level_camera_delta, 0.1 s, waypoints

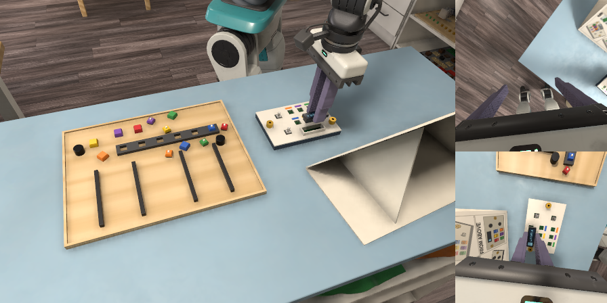R 208 480 529, 0 100 0, -32 0 95, 19. L 520 319 902, 0 100 0, -41 0 -91, 128. Base. Camera 552, 2 76 65, 100 -3 0

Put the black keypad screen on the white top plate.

R502516499500500500481 L500500500 B500500500
